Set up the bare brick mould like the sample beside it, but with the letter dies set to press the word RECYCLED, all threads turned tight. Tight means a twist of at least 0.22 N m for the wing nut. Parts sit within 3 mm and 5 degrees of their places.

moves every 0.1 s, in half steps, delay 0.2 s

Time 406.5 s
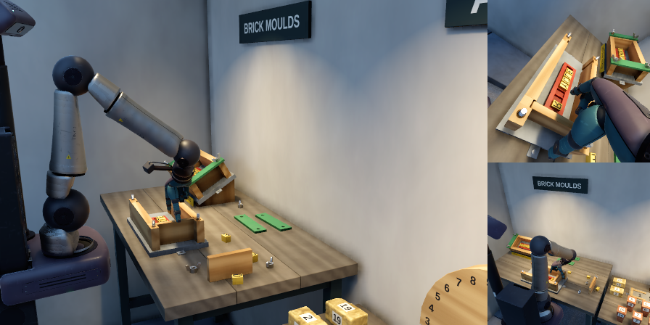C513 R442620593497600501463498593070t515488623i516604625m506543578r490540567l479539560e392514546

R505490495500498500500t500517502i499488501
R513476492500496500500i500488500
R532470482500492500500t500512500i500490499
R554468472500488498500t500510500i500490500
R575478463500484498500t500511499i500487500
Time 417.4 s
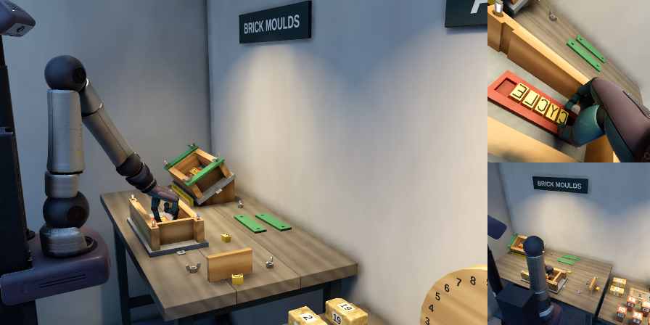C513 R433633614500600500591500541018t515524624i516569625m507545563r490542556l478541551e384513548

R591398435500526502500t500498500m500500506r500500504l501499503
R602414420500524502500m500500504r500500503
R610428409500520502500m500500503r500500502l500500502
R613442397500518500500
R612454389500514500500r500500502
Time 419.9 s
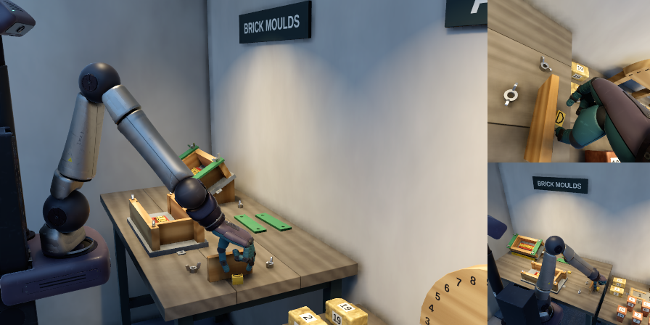C513 R492637531500600500599500510026t515518624i516575625m507543574r490540566l478539560e409518541

hold
hold
R498498502
hold
hold
R498498500
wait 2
R498518498500498498500t500501500i499499500
R496536498t500506500i499494500
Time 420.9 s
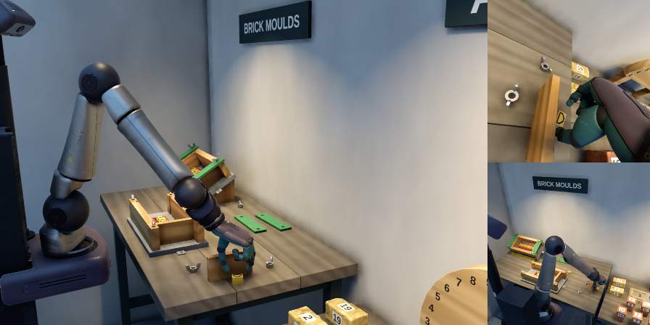C513 R492636531500600500599500510026t515518624i516575625m507543574r490540566l478539560e409518541

R497538496t500509500i500491500
R496524498t501505499i501495499m500500499r500500499l501500499
Rt500502500i500496500m499500500r499500500l501500500
Rt500502500i500496500
Rm500500501r500500501
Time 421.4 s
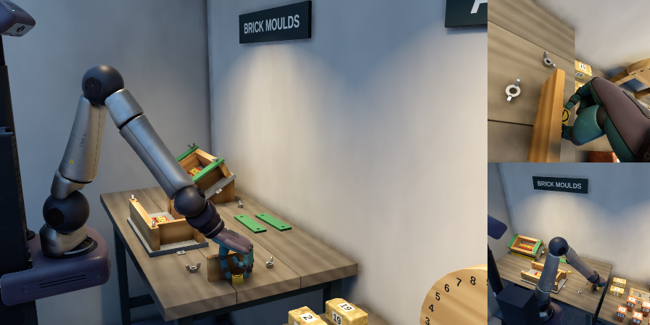C513 R492641531500600500599500511015t515525624i515568625m507543574r490540566l479539559e412520537

R498500498t500503500i499500500
Ri500496499r500500499
Rt500507499i501492498m500500498r500500498l500500498
Rt501510498i502488497m500500497r500500497
R498500500m500500497r500500497l501500497
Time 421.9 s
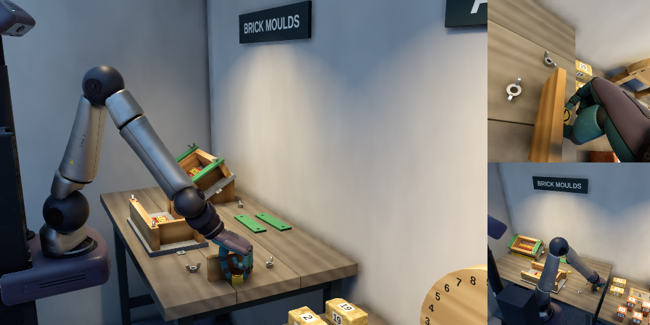C513 R491642531500600500599500511013t515526624i515567625m506543574r490540566l479539560e413520537

Rt501511497i502488497m500500497r500500497
Rm500500497r500500497l501501498
Rm500500497r500500497l500500498
Rm500500497r500500497l500500498
R500494500
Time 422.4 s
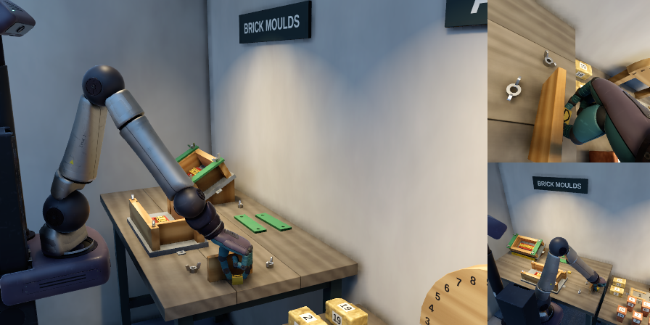C513 R491642531500600500599500511012t515527624i516565625m507543570r490540562l479540556e413520537

R500470500i501489497m500500497r500501497l500501498
R498440502500498500500
R491404511500490500500
R481382526500476500500m500501498r500501499l500501498
R461382552500452500500
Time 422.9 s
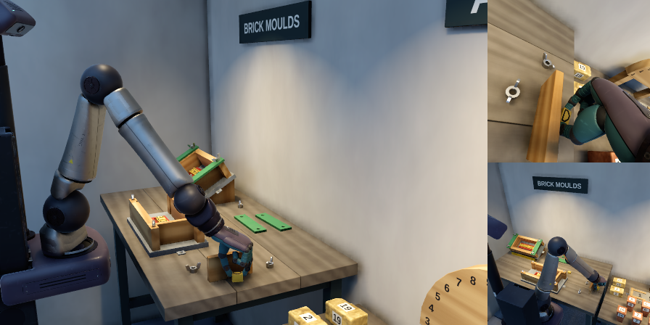C513 R492638531500600500599500511012t515527624i515565625m507543565r490540558l478540553e410519539

R445396574498430502500
R433418590498414502500m500501499r499502499
R429434600500406502500
R429446604502402500500
R429456606502400500500
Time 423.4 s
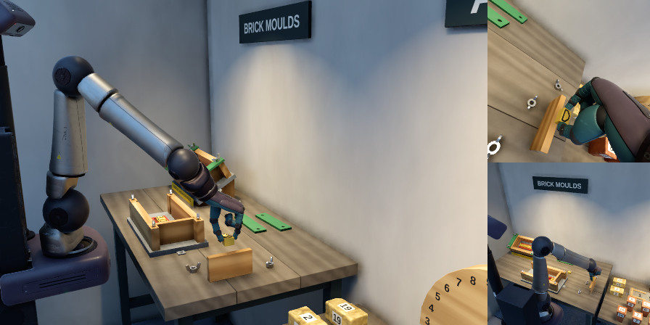C513 R484617542501600500590500543013t515527624i515565625m507545563r490542556l478541551e391514543

R429462606502400500500
R429470606502400500500
R429474606502402500500
R429478606502402500500
R428480608502400500500
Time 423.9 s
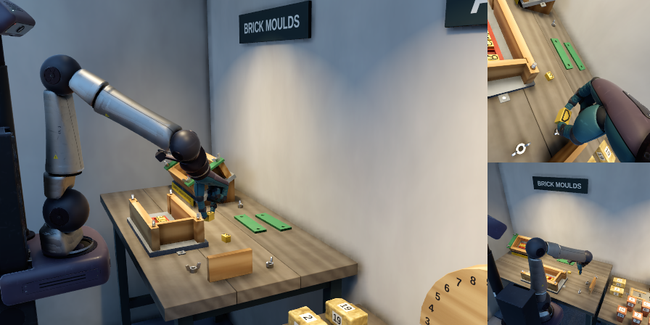C513 R470608563500600500543500590013t515527624i515565625m507545563r490543556l478541551e385513544

R431484606502400500500
R431488606502402502500
R429492606502402502500
R429494606502402502500
R429496606502402500500
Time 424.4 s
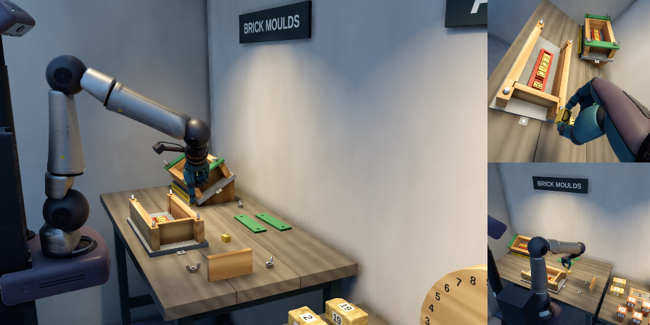C513 R456604584500600500476500597013t515527624i515565625m507545563r490543556l478541551e389514545

R429500604500402500500
R429504604500402500500
R429508604500404500500
R429512604502404502500e560526568
R429520604502404502500
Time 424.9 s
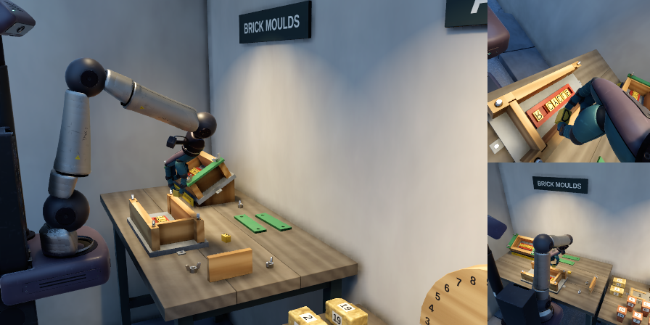C513 R442604606500600500420500560013t515527624i515565625m507545563r490543556l478541551e399516550

R429528604502404502500
R429540604500404500500
R429556600500406500500
R442580582502422500500
R456600559502442500500
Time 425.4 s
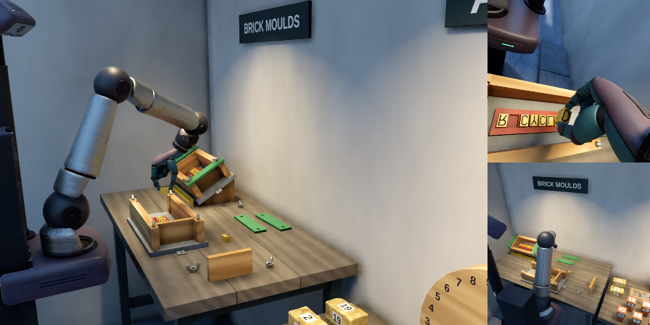C513 R428609628499600500400499496013t515527624i515565625m507545563r490543556l478541551e412522566

R476602533502468500500
R488590515
R496558503
hold
hold
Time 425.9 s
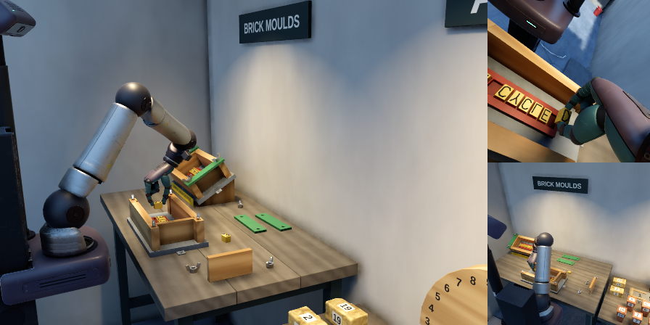C513 R420627640499600499409499459013t515527624i515565625m507545563r490543556l478541551e420533582

hold
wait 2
R498498498500498500500
R498502498
R499506496
R500512496
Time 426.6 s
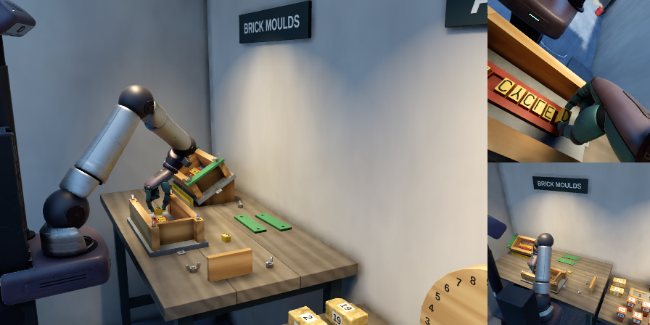C513 R420631640499600500409499458013t515527624i515565625m507545563r490543556l478541551e421535583

R501514494500498500500
R500516496
R499514496
R498514498
R498514498
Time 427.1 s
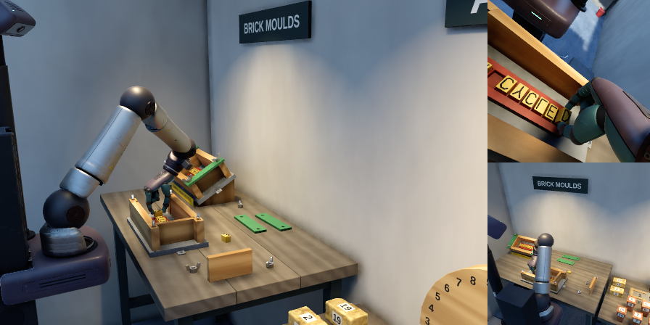C513 R420633640499600500410499457013t515527624i515565625m507545563r490543556l478541551e421536584

R500512498
hold
hold
hold
hold
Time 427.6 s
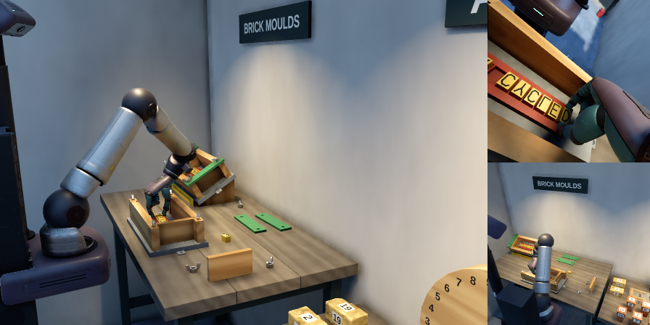C513 R420636640499600499410499457013t515527624i515565625m507545563r490543556l478541551e422537585

hold
hold
R499498496
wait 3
Rt500506499i501494499
R499500496t500501500i500499500
R499496496t500498500i500502500
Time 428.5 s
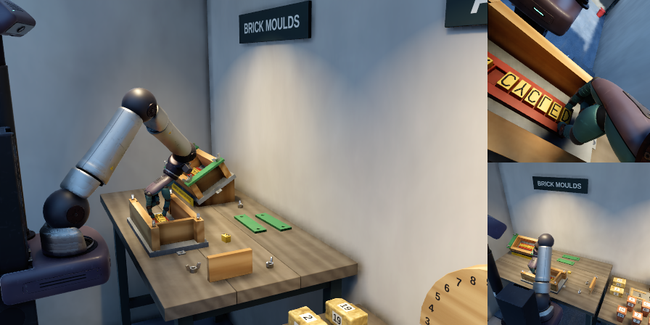C513 R420637640499600500410499457013t515527624i515565625m507545563r490543556l478541551e422537585

R500488496t500500499i500500499
R500466496t500498500i500502500
R505440495500504500500t500496500i500504500e482478482
R522412485500516500500t500493500i500509500m500499505r500498504l500499504e478466463
R546394469500532500500m500498507r500499504l500499503e477458445
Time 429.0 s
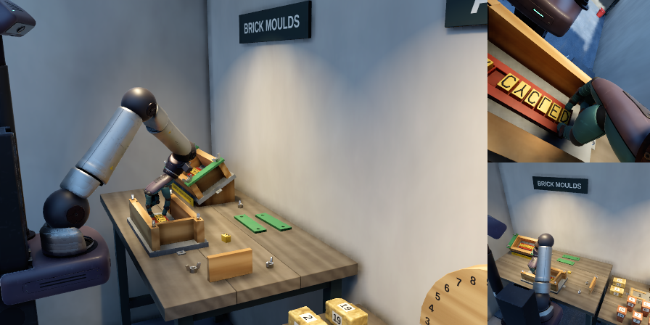C513 R420635639499600499410499457016t515525624i515566625m507545563r490543556l478541551e422536584

R575394451500552500500t500497500m500498508r500498507l501498505
R599408435500566500500m500500506l500500503
R616430426500578500500m500501504r500499505l500500503
R625450421500586500500r500500502
R631470417500590500500r500500502l501500502
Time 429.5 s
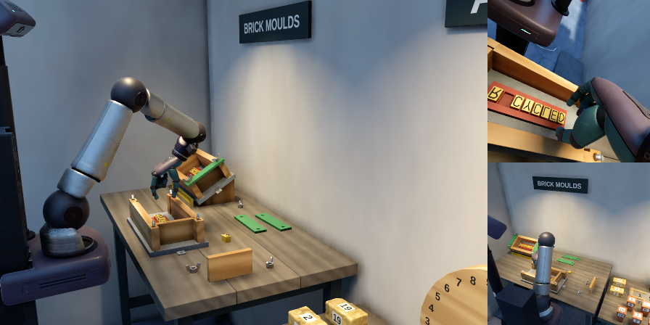C513 R430616633499600500402499479026t515518624i515575625m507543572r490540563l478540556e418528573

R633486416500590500500m500500501
R633504414500590498500
R633522416500590498500l500499501
R627546419500586498500
R618568426500580500500
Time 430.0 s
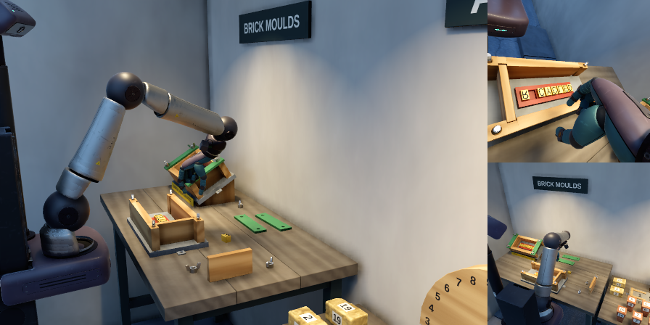C513 R457610617499600500408499540026t515518624i515575625m507544574r490540566l479540559e420525561

R594592439500564500500e548526490
R568610454500548498500l501500500
R540606473500528498500
R518588486
R505556495
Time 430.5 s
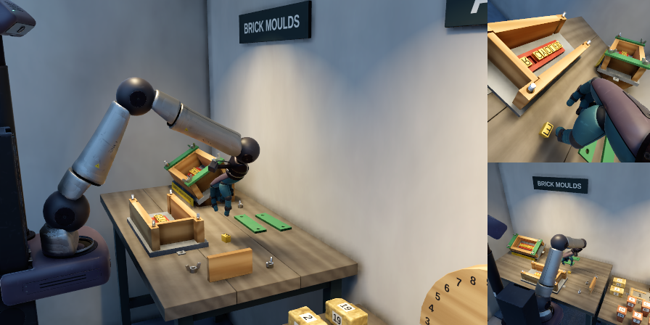C513 R479624604499600500440499580026t515518624i515575625m507544574r490540566l478539559e428529556

hold
hold
hold
hold
R498518500498498500500
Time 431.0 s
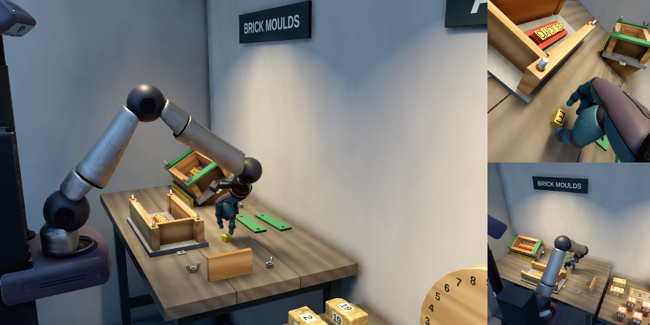C513 R481636602500600500445500583026t515518624i515575625m507544574r490540566l479539559e433533556

R496536500498496500500t500505500i500496500m500500499r500500499l500500499
R496538500t500504500m499500500r501500500l500500501
Rt500511500i500489500r500501500l500500501
R498510498t500503500i500497500l501500500
Rt500502500i500497500r499500500
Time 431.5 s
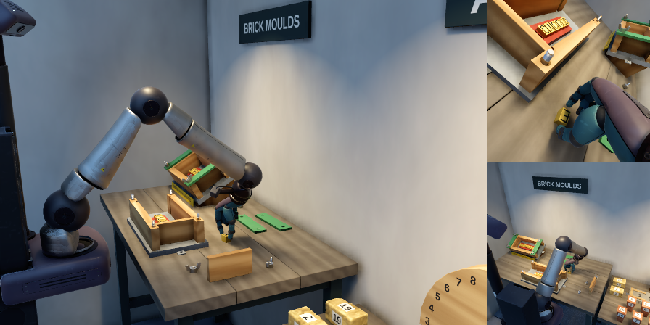C513 R481641602500600499443500582021t515522624i515572625m506544574r490540566l479539559e435534557

hold
Rt500504499i500494499m500500499r500500499l500500499
Rt501509498i501490498m501500497r500500497l500500498
Rt501510498i501489497l500500497
Rm500500497r500500497
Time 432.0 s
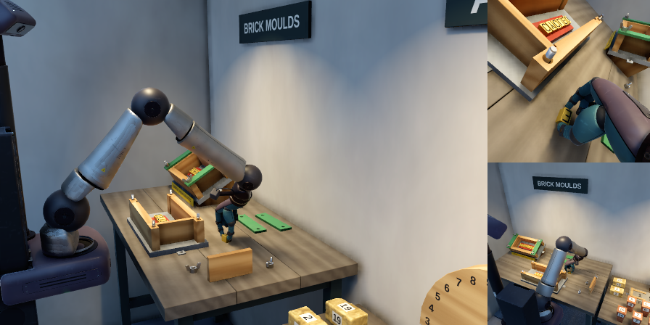C513 R481642602500600499443500582013t515527624i515567625m506544573r490540565l479539559e436535557

R498498500t500510498m500500497r500500497l501501497
Rm500500497r500500497
Rm500500497r500500497l501501498
R498498500m500500497r500501497l500500498
hold
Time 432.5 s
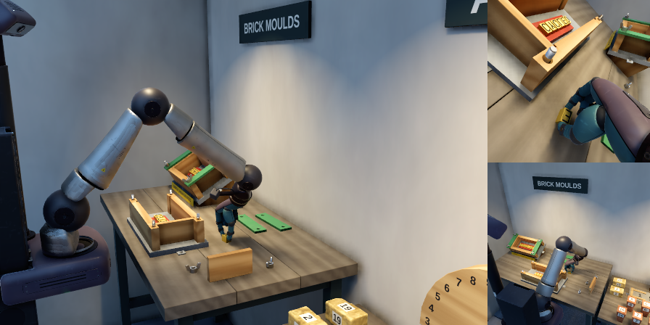C513 R481642602500600499443500582012t515527624i515565625m507544568r490540560l479540554e436535557

R498498500m500500497r500501498l500501498
hold
hold
R498476500500508500500m500501499r500501499l500501499
R498454500500520500500
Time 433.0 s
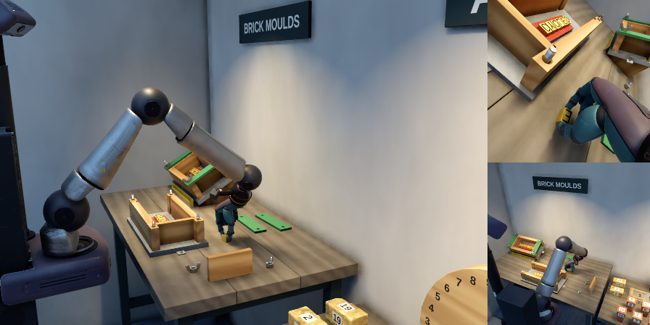C513 R481642602500600499443500582012t515527624i515565625m507544564r490541557l478541552e436535557

R500436504500542498500
R497432506500562500500r500501499
R497432510500578500500
R497434512500588500500
R494436515500592500500
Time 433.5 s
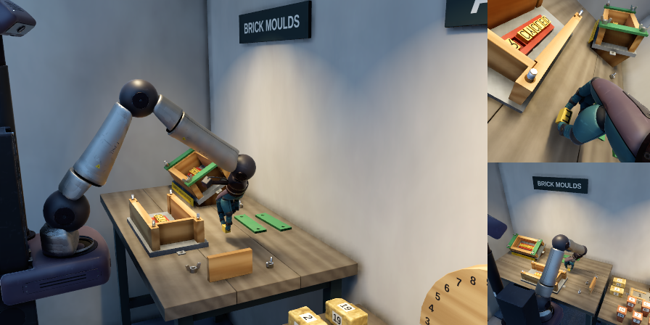C513 R481633603500600499465501594013t515527624i515565625m507545563r490543556l478542551e429529556

R492438517502592500500
R487438521502592500500
R483438522500592498500
R475440525500586500500
R467442524500580498500
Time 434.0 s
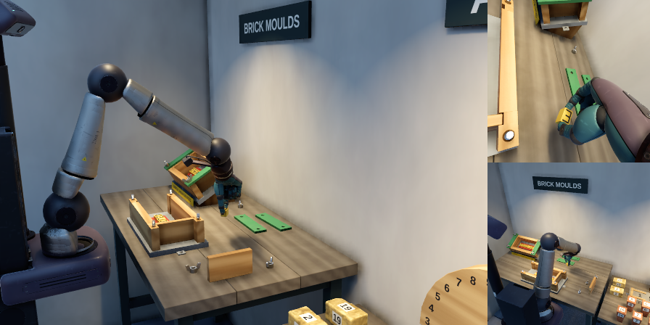C513 R479620607499600499527501596013t515527624i515565625m507545563r490543556l478542551e410519554

R459448523502572500500
R447458520502562498500
R440466517502554500500
R430472516502548500500
R414484508502544500500
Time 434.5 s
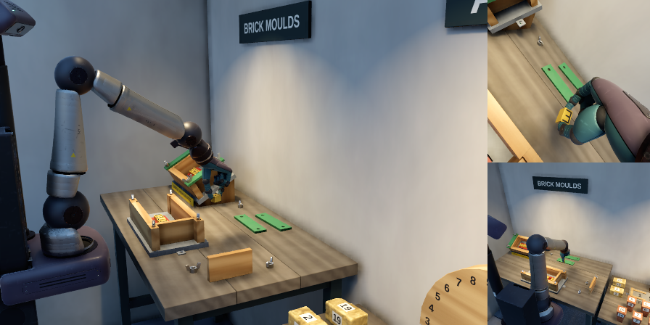C513 R472610612499600499571501570013t515527624i515565625m507545563r490543556l478542551e391514552

R393500499500540500500
R380522489500532498500
R373546480500526498500
R384570474500518498500
R400592474500512500500
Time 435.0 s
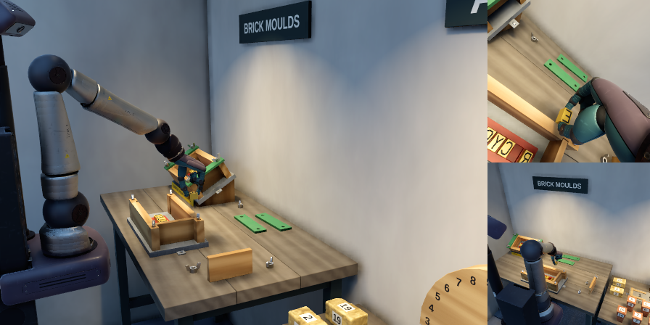C513 R452610613499600500588501548013t515527624i515565625m507545563r490543556l478542551e379513542

R428598477500508500500
R454592484
R475568491
hold
R496516498
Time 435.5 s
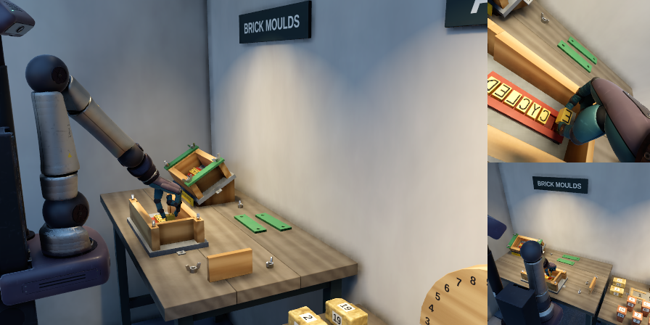C513 R435628609500600500591500542013t515527624i515565625m507545563r490543556l478542551e378513541

R500504498502500500500
hold
hold
hold
R500504500
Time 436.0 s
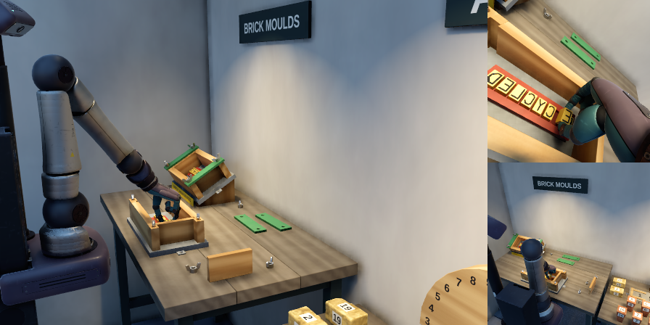C513 R435631609500600500591500542013t515527624i515565625m507545563r490543556l478542551e380513544

R500510500500500502500
R500516502t501511497
R502516502
R502516502500500502500
R500514500
R500514500
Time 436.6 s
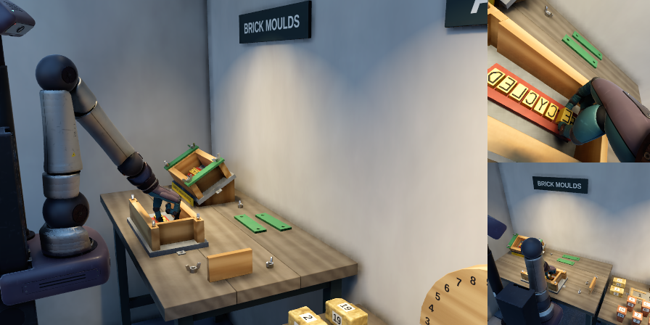C513 R435633609499600500591501542012t515528624i515566625m507545563r490543556l478542551e382513547

R500514498
hold
hold
hold
hold
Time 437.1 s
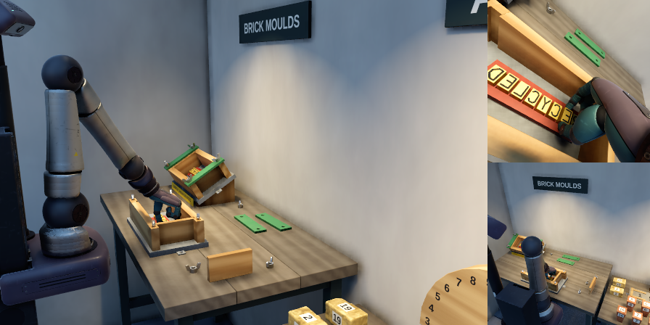C513 R435636609498600500591502542012t515528624i515566625m507545563r490543556l478542551e384513550

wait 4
R502500496
hold
hold
hold
R500500498t500508498i501493498
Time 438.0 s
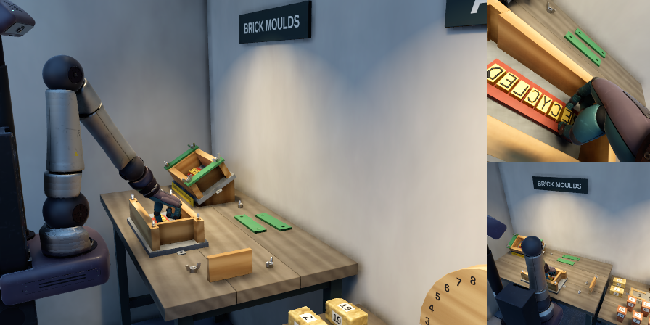C513 R435637609498600500591502542013t515527624i515566625m507545563r490543556l478542551e384514550

Rt500503500i500498500
R500498498t500499500i500501500
R500492498t500497500i500503500
R500474498t500495500i500505500
R500456498t500495500i500506500m500499505r500500503l501498502
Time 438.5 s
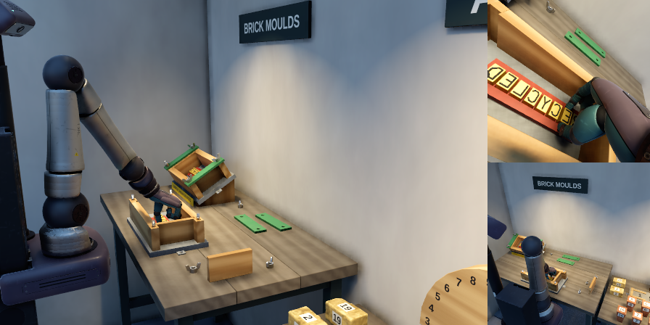C513 R435637609498600500591502542015t515526624i515567625m507545563r490543556l478542551e384514551

R500436498m500498507r500499504l501497504
R500424498m500499507r500498507l500499504
R498426498m500500506r500499504l500499503
R496438498r499501503
R498460498r500500502l500500502e487504462
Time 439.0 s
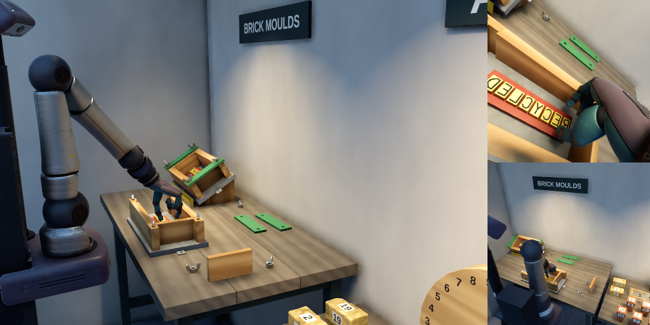C513 R435626609498600500591501542022t515520624i515573625m507543571r490541562l478540555e379513542

Rr500500502l500500502e496502479
R500492500
Rm500500501r500499501l500500502
Rr500499501
Rr500499501l501500501
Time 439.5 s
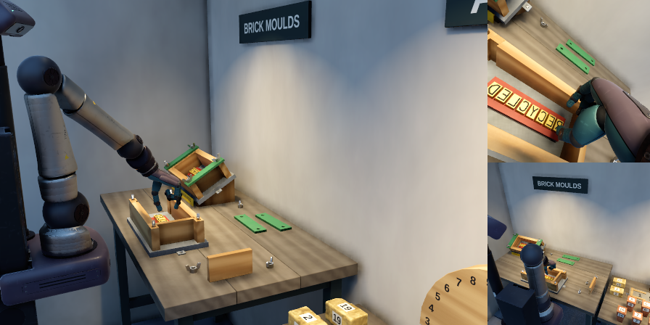C513 R435620609498600500591502542023t515520624i515573625m507543573r490541565l478539558e375514535

Rt500499501i500502501l501500501
Rt500492502i501509502m499501510
Rt500481502i504519502m498514535
Rt500474499i507526499m499537547
Rt500477497i506518498m500557536
Ri505512497m501541515
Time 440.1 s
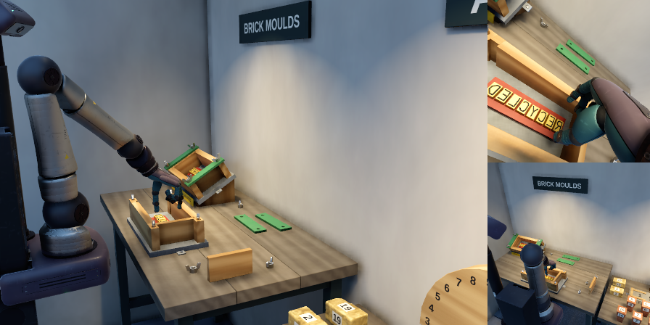C513 R435620609498600500591502542049t515506627i517589627m505549601r490540566l479539560e376514535

Rm501526501
Ri501503499m501511499
hold
R500498496t500508501i500494501m500495499
R505490491500504500500t500517501i500485501m500489499
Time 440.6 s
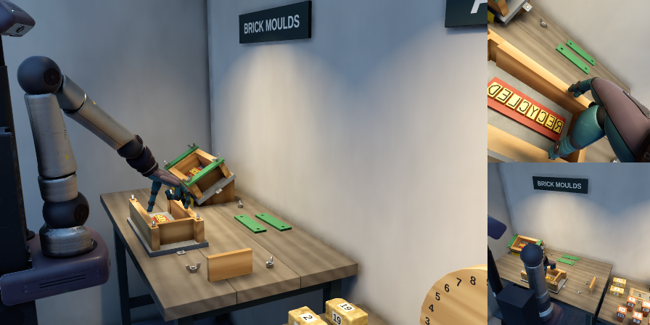C513 R435620609498600500591502542096t515488623i524606624m506605626r490540566l479539560e376514535

R512482481500510500500t500516501i500486501m500488500
R524476467500522500500t500513501i500489500m500487501
R536476450500532500500t500515500i500489500m500487500
R548478433500542500500t500514500i500489500m500488500
R558484422500550498500t500512500i500489500m500488500
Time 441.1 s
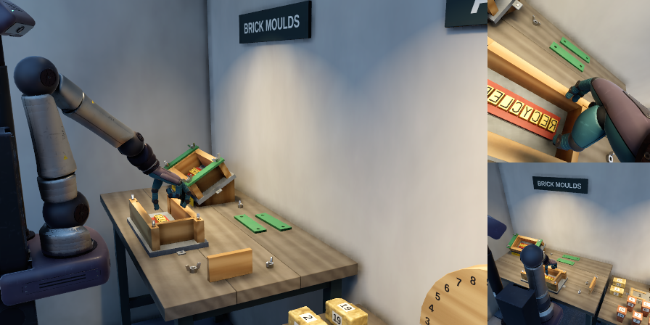C513 R437617606498600500594502535065t515508625i523588626m506589626r490540566l479539560e374514533

R563486415500554498500t500508500i500488500m500488500
R565490411500556498500t500502500i500494500m500495500
R566492409500558500500t500502500i500495500m500495500
R566496409498558500500t501503499i500498499m500498499l500500499
R565498411498558500500t500501500i500498500m500498500l500499500
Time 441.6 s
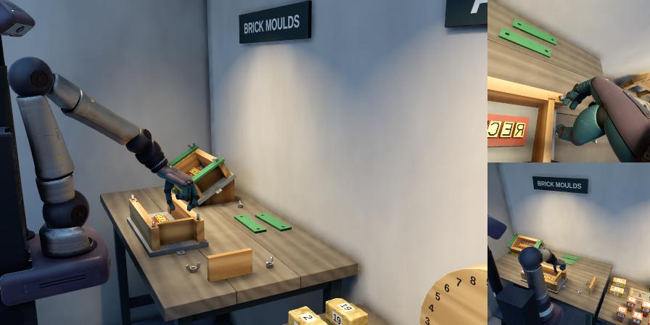C513 R449614590499600501600501501035t515522625i523572626m506573625r490540566l479539560e372514531

R565500411498558498500t500503500i500498500m500499500l500499500
R566502409498558498500t500499500i501500500
R566504409498558498500
R566506409498558500500i500501500l500501500
R565508411498558500500
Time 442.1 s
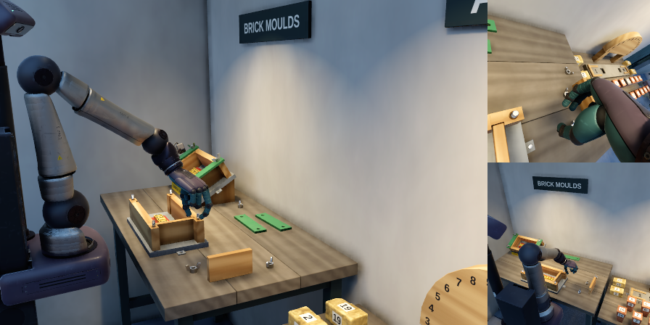C513 R462614573499600501592501461030t515525624i524569625m506570625r490540566l479538560e374514537

R565512411500556500500
R565514411500556500500
R565518411498556498500
R563522415498554498500
R556526424498550500500e576518558
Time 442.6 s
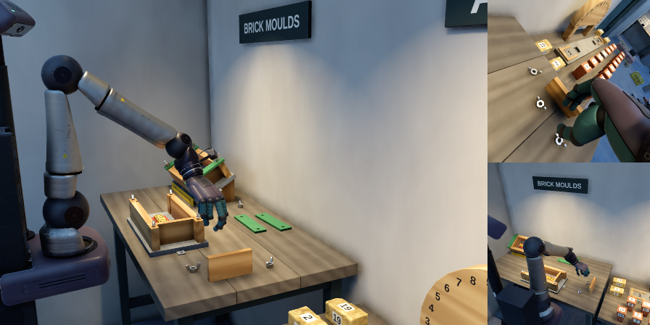C513 R476616555499600501570501428031t515524624i524570625m506570625r490540566l478539559e384513547

R546530435500542500500e572520553
R534530452500530500500
R522530468498520498500
R510522481
hold
